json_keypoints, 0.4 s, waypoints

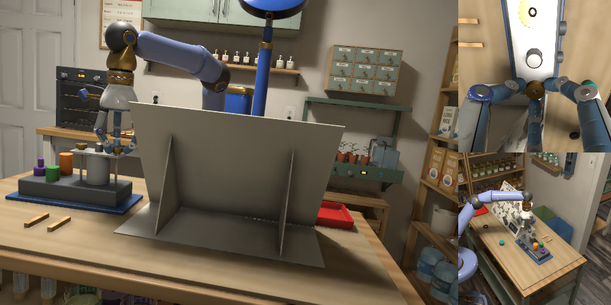R 593 72 155, 0 0 -100, -99 15 0, 28, tips 0 -22 147, 19 11 147, -19 11 146. Base. Camera 1144 658 313, -87 -45 -18, -47 88 11
{"arm": {"points": [593.9, 73.0, 275.3, 617.4, 68.8, 155.2, 569.6, 76.2, 155.3], "thumb": [0.0, -22.0, 146.8], "index": [19.3, 11.4, 146.8], "middle": [-19.0, 11.2, 146.3]}, "base": [0.0, 0.0, 0.000]}

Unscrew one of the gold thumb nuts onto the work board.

{"arm": {"points": [594.3, 71.5, 275.4, 607.8, 68.6, 155.3, 579.6, 72.9, 155.4], "thumb": [0.0, -16.0, 146.8], "index": [14.3, 8.4, 146.8], "middle": [-15.0, 9.2, 146.3]}}
